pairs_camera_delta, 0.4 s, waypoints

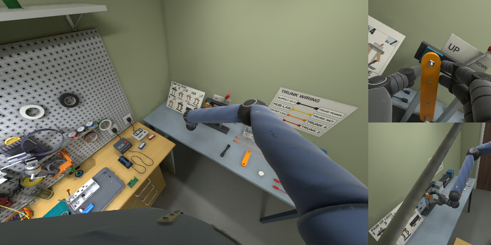R 201 -133 1085, 56 -60 57, 74 6 -67, 32, tips 0 -26 176, 15 28 177, -15 28 177. Base. Camera 959, 0 -68 -73

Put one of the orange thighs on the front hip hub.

position x=-3 y=+2 z=-2 rotation rx=-0.1 ry=-0.2 rz=-0.2 grip=-4 thumb thumb_x=+0 thumb_y=+0 thumb_z=+0 index index_x=+0 index_y=+1 index_z=+1 middle middle_x=+0 middle_y=+1 middle_z=+1 | base forward=+0 left=+0 turn_left=+0.0
